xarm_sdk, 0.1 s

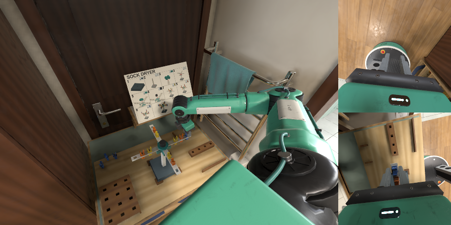R 469 -445 1054, -6 -25 -97, -98 19 1, 23. L 5 401 704, 0 0 -100, 100 3 0, 30. Base. Head -38 42. Camera 118 -53 1658, 59 -46 -66, -61 -79 0
right.set_servo_cartesian([469.4, -445.5, 1054.3, 179.5, -14.8, -100.6])
right.set_gripper_position(181)
left.set_servo_cartesian([4.7, 401.0, 704.5, -179.9, 0.1, 91.6])
left.set_gripper_position(232)
base.move(0.0, 0.0, 0.0)
head.move(-37.6, 41.5)

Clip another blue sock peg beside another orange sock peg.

right.set_servo_cartesian([474.2, -435.7, 1074.1, 179.7, -14.3, -100.6])
left.set_servo_cartesian([4.5, 401.2, 704.3, -179.9, 0.1, 91.6])
base.move(0.2, -0.1, 0.0)
head.move(-37.5, 41.6)
